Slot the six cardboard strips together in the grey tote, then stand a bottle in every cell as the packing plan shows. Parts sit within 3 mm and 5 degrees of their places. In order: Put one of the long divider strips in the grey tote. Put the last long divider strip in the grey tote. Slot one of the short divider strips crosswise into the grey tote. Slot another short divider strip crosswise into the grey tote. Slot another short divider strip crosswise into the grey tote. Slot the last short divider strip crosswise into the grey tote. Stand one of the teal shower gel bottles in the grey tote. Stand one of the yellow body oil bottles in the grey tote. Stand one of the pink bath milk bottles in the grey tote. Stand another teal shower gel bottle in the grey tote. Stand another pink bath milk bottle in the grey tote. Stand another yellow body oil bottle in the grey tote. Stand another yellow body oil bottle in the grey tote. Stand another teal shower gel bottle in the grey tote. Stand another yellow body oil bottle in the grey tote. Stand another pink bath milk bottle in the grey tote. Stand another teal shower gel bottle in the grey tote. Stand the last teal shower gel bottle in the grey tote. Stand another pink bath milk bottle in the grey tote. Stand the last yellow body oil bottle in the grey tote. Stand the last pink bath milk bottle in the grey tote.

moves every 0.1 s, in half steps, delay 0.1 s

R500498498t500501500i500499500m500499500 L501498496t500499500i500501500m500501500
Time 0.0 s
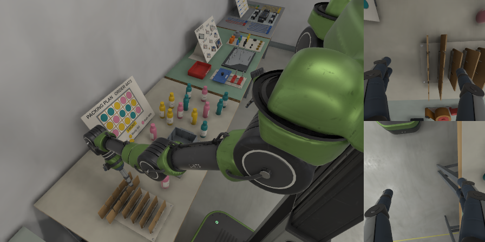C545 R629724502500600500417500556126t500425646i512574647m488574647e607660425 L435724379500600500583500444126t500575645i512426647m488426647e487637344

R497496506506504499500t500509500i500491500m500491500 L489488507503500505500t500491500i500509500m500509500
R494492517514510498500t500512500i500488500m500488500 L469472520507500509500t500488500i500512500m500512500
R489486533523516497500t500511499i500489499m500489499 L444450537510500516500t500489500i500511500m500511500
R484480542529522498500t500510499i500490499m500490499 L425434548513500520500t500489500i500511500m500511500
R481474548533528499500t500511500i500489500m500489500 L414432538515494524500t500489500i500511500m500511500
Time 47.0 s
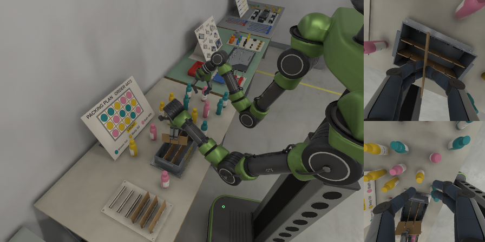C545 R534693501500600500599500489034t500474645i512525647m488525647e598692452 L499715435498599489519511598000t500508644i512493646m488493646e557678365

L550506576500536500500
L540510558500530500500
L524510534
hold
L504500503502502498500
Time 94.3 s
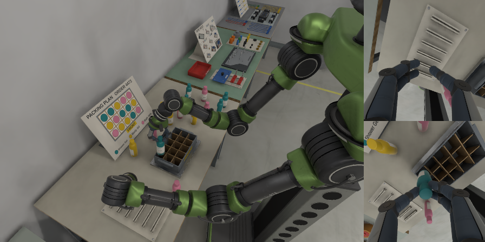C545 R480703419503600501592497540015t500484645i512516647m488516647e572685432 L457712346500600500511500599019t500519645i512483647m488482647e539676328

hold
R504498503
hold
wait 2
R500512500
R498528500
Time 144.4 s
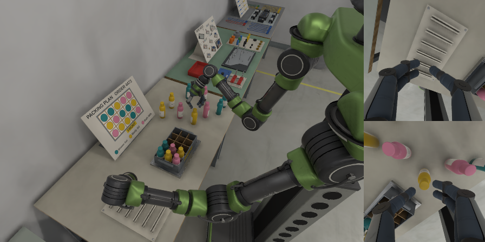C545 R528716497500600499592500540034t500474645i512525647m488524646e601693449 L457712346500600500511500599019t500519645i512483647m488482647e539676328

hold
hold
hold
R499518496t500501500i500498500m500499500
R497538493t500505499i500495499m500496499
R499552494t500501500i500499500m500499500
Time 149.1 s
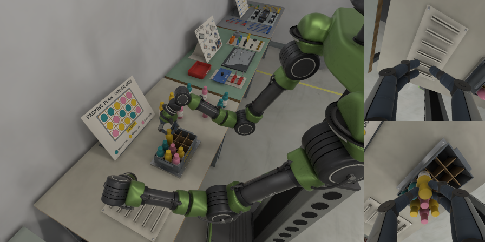C545 R490715440502600503591497541015t500483645i512516646m488515646e585690439 L457712346500600500511500599019t500519645i512483647m488482647e539676328

R504556501
R502530500
hold
hold
hold
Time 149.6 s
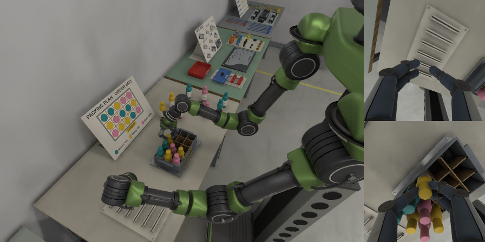C545 R490725440501600503591498541015t500483645i512516646m488515646e588691439 L457712346500600500511500599019t500519645i512483647m488482647e539676328

Rt500506498i500493498m500495499
Rt500499500i500499500m500499500
Rt500499500i500501500m500501500
Rt500498500i500503500m500503500
Rt500497500i500504500m500504500
Rt500495500i500506500m500507500
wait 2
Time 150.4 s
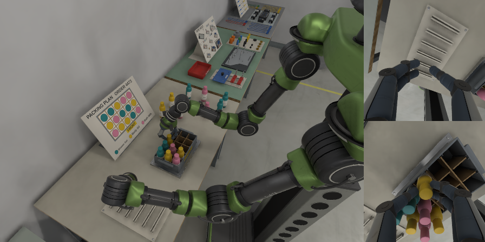C545 R490725440501600503591497541025t500478645i512521647m488519646e589691439 L457712346500600500511500599019t500519645i512483647m488482647e539676328

hold
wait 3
R502484500t500499500m500501500
R502456500
R507422505t500498500i500501500m500502500
R514398512500502500500
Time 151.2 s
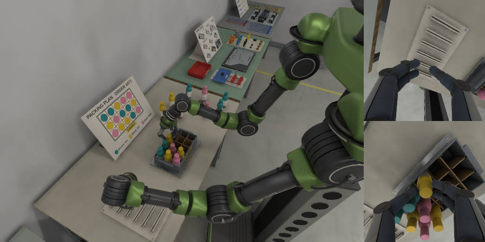C545 R490722440501600503591498541031t500475645i512524647m488524646e588691439 L457712346500600500511500599019t500519645i512483647m488482647e539676328

R536408531500504500500i500501500
R562442559500506500500
R585480583
R596500594498506500500
R600508595498508500500
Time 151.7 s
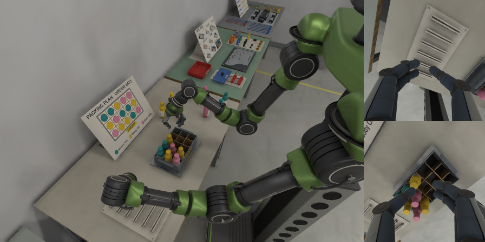C545 R498707449501600503592498539034t500474645i512525647m488525646e590692441 L457712346500600500511500599019t500519645i512483647m488482647e539676328

R598508595
R598510593500508498500
R596508594500508498500
R598510595500508500500
R598508595500506500500
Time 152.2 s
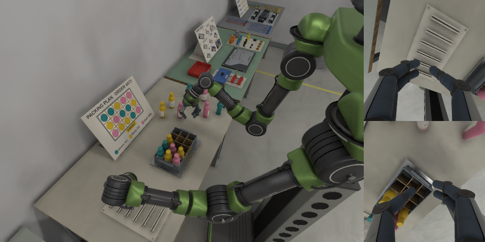C545 R519709469501600502594499533034t500474645i512525647m488525646e604694441 L457712346500600500511500599019t500519645i512483647m488482647e539676328

R598510593500506500500
R598508595500508500500
R598510595500508498500
R598510595500508498500
R598510595500506498500
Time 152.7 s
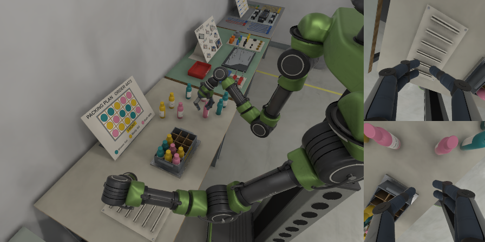C545 R540711490500600501596500528034t500474645i512525647m488525646e611695439 L457712346500600500511500599019t500519645i512483647m488482647e539676328

R598510595500506500500
R598510595500506500500
R596512594500508500500
R589512585500508498500
R574510573500506498500
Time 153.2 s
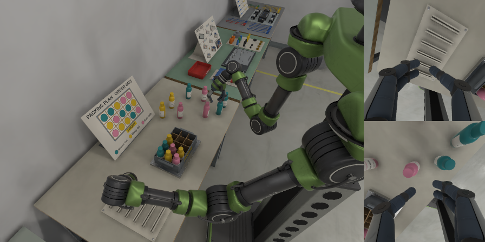C545 R561714510499600500597501523034t500474645i512525647m488525646e611695443 L457712346500600500511500599019t500519645i512483647m488482647e539676328

R553506552
R531504527
hold
hold
R500498498
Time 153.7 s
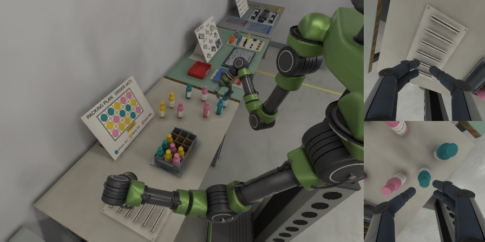C545 R572715521500600500598500521034t500474645i512525647m488525646e611694448 L457712346500600500511500599019t500519645i512483647m488482647e539676328

hold
hold
R498520502i500499500
R495540505500502500500t500503499i500497499m500498499
R495554503t500503500i500497500m500497500
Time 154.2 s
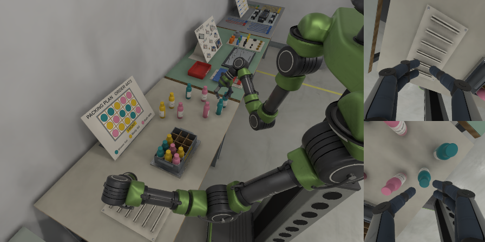C545 R572716521500600500598500521034t500474645i512525647m488525646e611694448 L457712346500600500511500599019t500519645i512483647m488482647e539676328

R500550502t500503499i500497499
R502534500t500508498i500493498m500494499
Rt500501500i500499500m500499500
R502504498t500505499i500496499m500496499
Rt500500502i500499501m500498501
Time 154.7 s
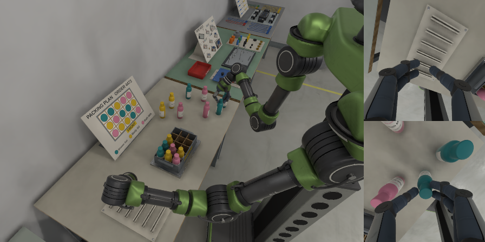C545 R571725522500600500598500520022t500480644i512519645m488520646e611694446 L457712346500600500511500599019t500519645i512483647m488482647e539676328

Rt500502502i500497501m500497501
Rt500502501i500502501m500497501
Rt500505500m500495500
Rt500501500i500499500m500499500
Rt500505498i500495499m500495498
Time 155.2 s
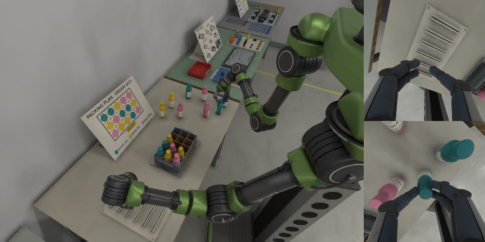C545 R571725522500600500598500520019t500483646i512519647m488518647e611694446 L457712346500600500511500599019t500519645i512483647m488482647e539676328

Rt500510495i500490497m500491496
Rt500515493i500488496m500488495
R500494498t500509496i500493497m500492497
R499470496t500508497i500493498
R493444489
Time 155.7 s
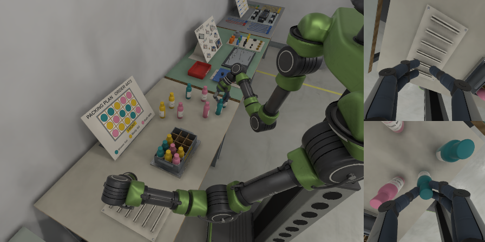C545 R571725521500600500598500520016t500484644i512517646m488517646e611694446 L457712346500600500511500599019t500519645i512483647m488482647e539676328

R481416475500498500500
R468404457500496500500t500509497i500492497m500491497
R454404439500494500500t500510497i500491497m500490497
R444416425t500512495i500490496m500489496
R436440412498494500500t500513495
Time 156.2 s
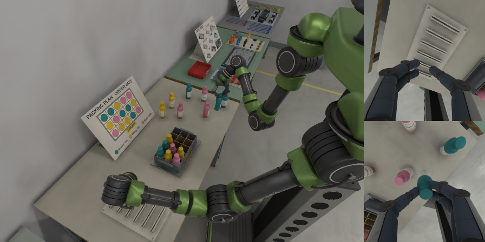C545 R565707514500600501597500522016t500484645i512517646m488516646e610694448 L457712346500600500511500599019t500519645i512483647m488482647e539676328

R429460405498494500500
R425480399498492500500i500490497m500489496
R423490398500492500500
R423498398500492500500
R423500398500492500500
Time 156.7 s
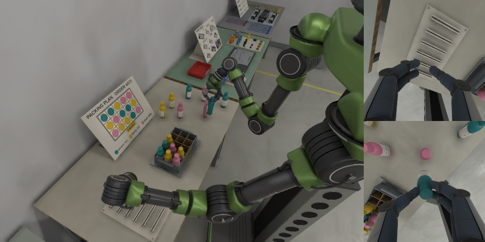C545 R548701493501600501596498527015t500484644i512517646m488516646e609695443 L457712346500600500511500599019t500519645i512483647m488482647e539676328

R423500398
R424500396500494502500
R423500398500492502500
R423500398500492502500
R423498398498492500500
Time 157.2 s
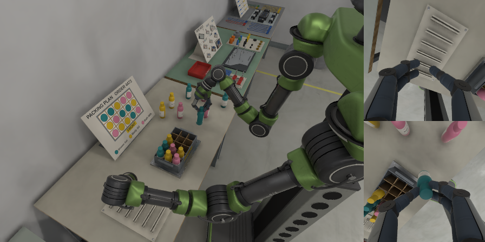C545 R531701471502600501595498532015t500484644i512517646m488516646e608695440 L457712346500600500511500599019t500519645i512483647m488482647e539676328

R421498398498492500500
R421498398
R421500400500494502500
R419504402500494502500
R418506408500492502500
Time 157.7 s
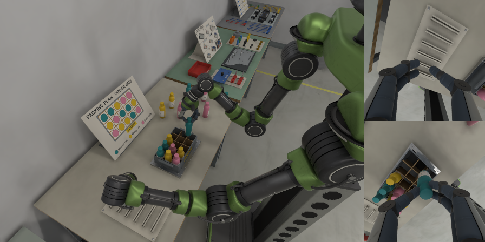C545 R514701449503600501593497537015t500484644i512517646m488516646e600694440 L457712346500600500511500599019t500519645i512483647m488482647e539676328

R428508423
R442508441
R466506467
R484502484
hold
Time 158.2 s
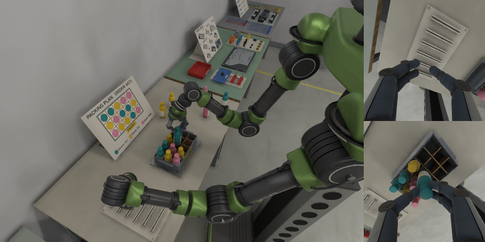C545 R500703435503600501592497540015t500484644i512517646m488516646e590692438 L457712346500600500511500599019t500519645i512483647m488482647e539676328

hold
hold
R502512500502498500500
R502528498504498499500t500511496i500489496m500488496
R502546498
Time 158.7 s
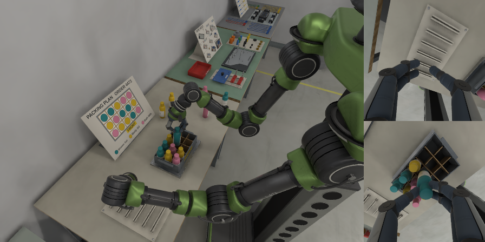C545 R500704435502600502592497540015t500484644i512517646m488516646e590692438 L457712346500600500511500599019t500519645i512483647m488482647e539676328

R504556499
R504572501
R504582501
R502578500
R502558500
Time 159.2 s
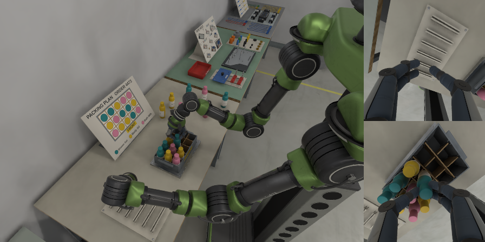C545 R500719435503600503591496540015t500484645i512516646m488516646e595693437 L457712346500600500511500599019t500519645i512483647m488482647e539676328

R502532500
hold
hold
hold
Rt500506498i500495498m500494498
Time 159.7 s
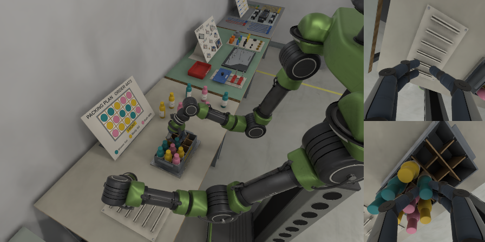C545 R500725435503600503591496540016t500484645i512517646m488516646e598693437 L457712346500600500511500599019t500519645i512483647m488482647e539676328

Rt500499500i500499500m500499500
Rt500498500i500501500m500501500
Rt500498500i500503500m500503500
Rt500497500i500504500m500504500
Rt500495500i500505500m500506500
R502500500i500504500
hold
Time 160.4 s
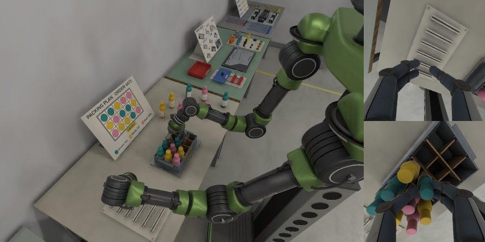C545 R500725435503600503591496540026t500478645i512522646m488522646e598694437 L457712346500600500511500599019t500519645i512483647m488482647e539676328

Rt500498500m500501500
hold
R502482500i500501500
R502456500
R499422506t500498500i500501500m500501500
R496398516
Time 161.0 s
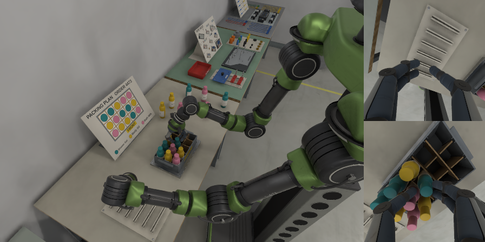C545 R500721435503600503591496540031t500475645i512524646m488524647e597693437 L457712346500600500511500599019t500519645i512483647m488482647e539676328

R488408541
R477444576m500501500
R467482606498500500500
R463506622
R460512628498500502500
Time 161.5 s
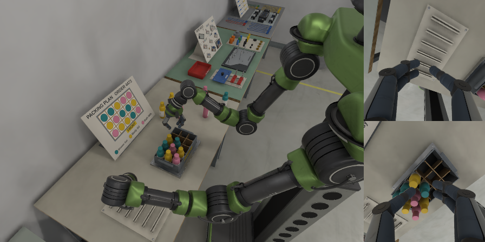C545 R496708448502600502591497541034t500474645i512524646m488525647e588691440 L457712346500600500511500599019t500519645i512483647m488482647e539676328

R460514628
R460514626500500502500
R460514624500500502500
R460514624
R460512626499500504500
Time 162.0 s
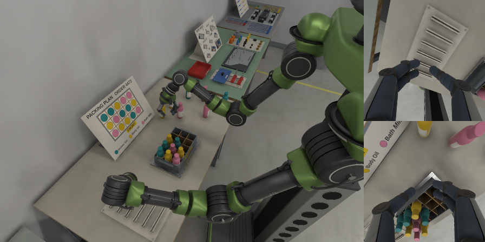C545 R486711476502600501591498541034t500474645i512524646m488525647e578686450 L457712346500600500511500599019t500519645i512483647m488482647e539676328

R460512626
R460514626499498504500
R464512614
R470510595
R481506566
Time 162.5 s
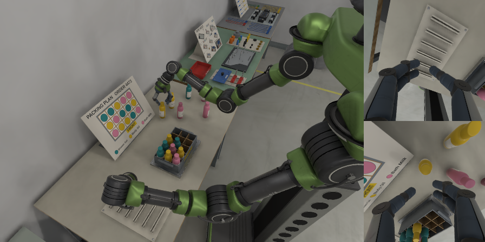C545 R477715502501600500591500541034t500474645i512524646m488525647e567677464 L457712346500600500511500599019t500519645i512483647m488482647e539676328

R489502535
hold
hold
R503498496500500500500
hold
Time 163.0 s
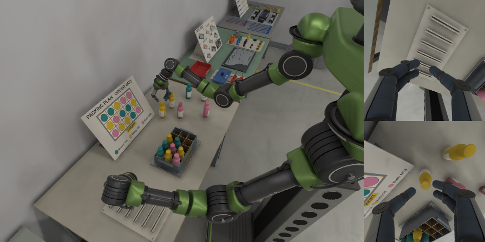C545 R475715509500600500591500541034t500474645i512524646m488525647e563673469 L457712346500600500511500599019t500519645i512483647m488482647e539676328

R505510497t500501500i500499500m500498500
R505530495t500506499i500495499m500495499
R507546495500502500500t500499500i500500501m500499500
R505552495t500504499i500497499m500496499
R503542496t500500501i500500501m500500501
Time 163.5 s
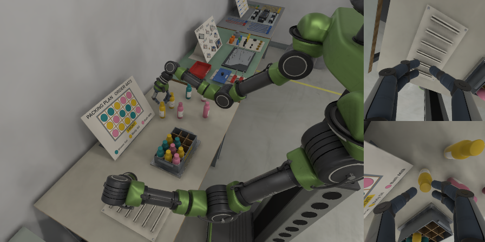C545 R476721508500600500591500541029t500476645i512523646m488522646e564674469 L457712346500600500511500599019t500519645i512483647m488482647e539676328

Rt500504499i500496499m500497499
R502508498t500509498i500492498m500493498
Rt500499501i500501500m500501500
Rt500501502i500497501m500498501
Rt500496501i500502501m500498501
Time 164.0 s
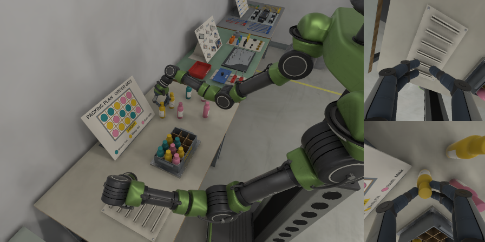C545 R476725508500600500591500540022t500480645i512519646m488519646e565674468 L457712346500600500511500599019t500519645i512483647m488482647e539676328

Rt500498500
Rm500496500
Rm500496500
Rm500496500
Rm500496500
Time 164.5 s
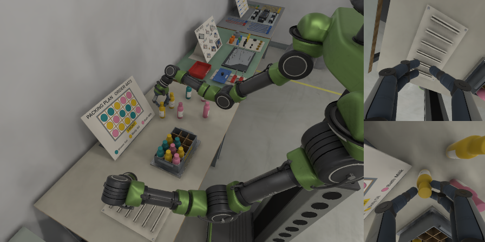C545 R476725508500600500591500540023t500478645i512521647m488514646e565674468 L457712346500600500511500599019t500519645i512483647m488482647e539676328

Rm500496500
Rm500495500
Rm500495500
Rm500495500
Rt500503499i500497499m500498499
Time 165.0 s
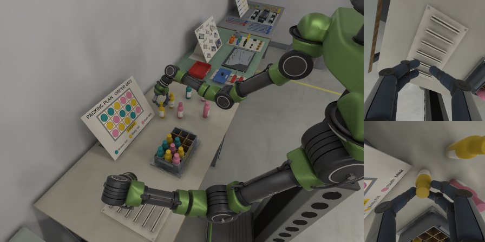C545 R476725508500600500591500540020t500477645i512521647m488509647e565674468 L457712346500600500511500599019t500519645i512483647m488482647e539676328

Rt500507498i500495499m500497498
Ri500495499
R502484498t500505499i500496499m500496498
R505458495t500505498i500494498m500496498
R508426483t500506498i500493498m500495498
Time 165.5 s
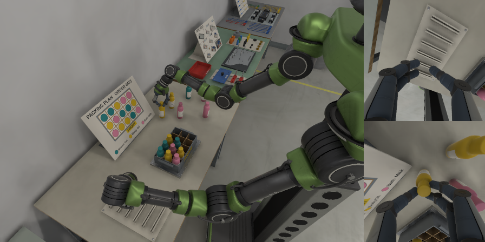C545 R476724508500600500591500540014t500481644i512518646m488506645e565674468 L457712346500600500511500599019t500519645i512483647m488482647e539676328

R517402464t500507498i500492498
R523390449t500508498i500491497
R528386441t500509497i500490496m500496498
R533388436t500510496i500488495m500495498
R540398429
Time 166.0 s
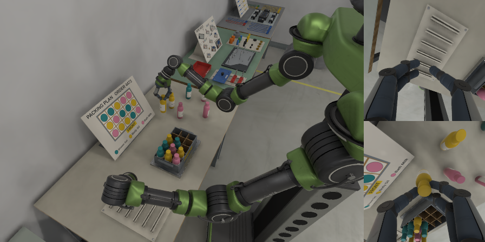C545 R479703500500600500591500540010t500483644i512518646m488503644e566676465 L457712346500600500511500599019t500519645i512483647m488482647e539676328

R550418418t500511496i500486495m500496499
R562440406499500496500
R571464399m500498499
R576484394
R577502396500500498500
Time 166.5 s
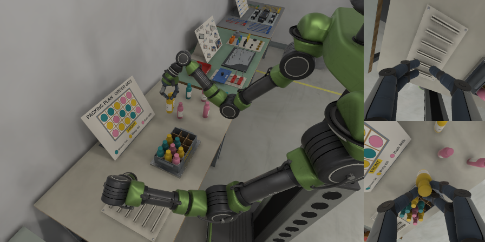C545 R491689481501600500591499540009t500484643i512518646m488502644e570681458 L457712346500600500511500599019t500519645i512483647m488482647e539676328

R579516396
R579528398
R577538400
R571544399499500496500
R565546398i500485494m500499500
